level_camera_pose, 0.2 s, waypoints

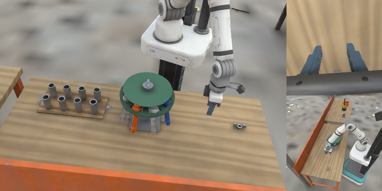R 323 837 747, -1 100 1, -22 0 -98, 44. Base. Camera 992, 3 72 69, 100 -4 0
R581709437499600501478500402044 B500500500

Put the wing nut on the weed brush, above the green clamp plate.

R594716438500600501492501400044
